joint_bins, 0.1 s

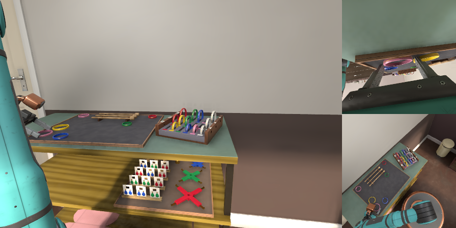R joints -36 9 116 -38 93 140, 547 186 24, -4 -79 -62, 100 -5 0, 83. Camera -340 -292 314, 95 -13 -27, -14 -99 -3

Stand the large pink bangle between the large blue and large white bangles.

128 128 128 128 128 128 164
